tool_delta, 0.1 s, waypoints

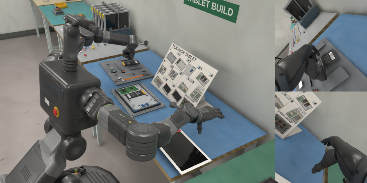R 332 773 923, 37 91 20, 72 -42 55, 96, tips 15 -12 123, 21 106 124, 4 106 125, -13 107 122, -28 104 102. L -43 841 1691, 0 100 0, 28 0 -96, 33, tips 16 -13 110, 15 -80 111, 6 -44 74, -10 -40 66, -22 -39 60. Base. Camera 878, 0 55 84, 100 -1 0

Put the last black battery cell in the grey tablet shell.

R500500500t500500500 L503495510500500500499t500500500i500499501m500500499r500501499l500500500 B500500500
